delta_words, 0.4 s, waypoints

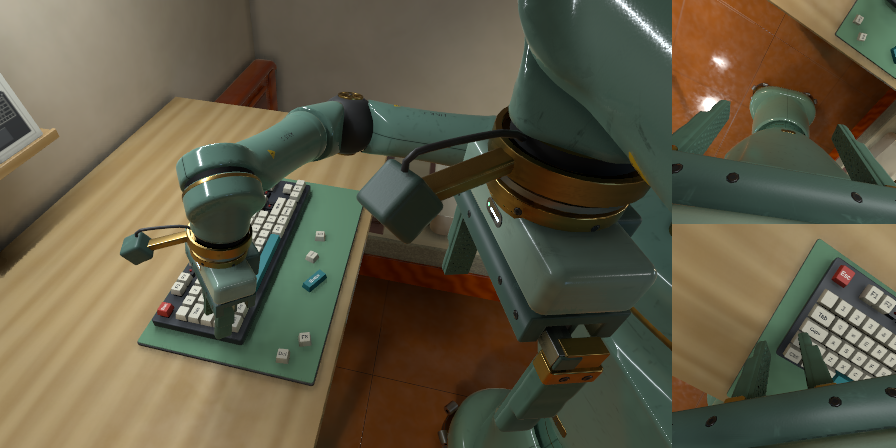R -142 464 311, -17 98 -8, -52 -1 85, 31. L 109 245 160, 0 100 0, -8 0 100, 110. Base. Camera 537, 2 69 73, 100 -3 0

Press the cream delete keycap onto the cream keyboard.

R right 71 down 21 near 20 tipnear 1 cw 34 L right 0 tipaway 0 B500500500
